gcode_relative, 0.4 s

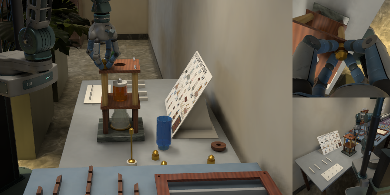R 568 5 1039, 0 0 -100, -98 -21 0, 21, tips 0 -20 157, 20 0 156, 0 20 156, -19 0 157. Base. Camera 1479 -1173 1459, -49 80 -35, 85 52 0

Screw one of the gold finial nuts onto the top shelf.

G91 G1 X0.0 Y-0.1 Z-1.0 A0.0 B-0.1 C10.7 S25.3
M100 (thumb) 0.0 -13.3 4.3
M100 (index) 21.1 0.0 8.9
M100 (middle) 0.0 21.0 9.0
M100 (ring) -21.0 0.0 9.0
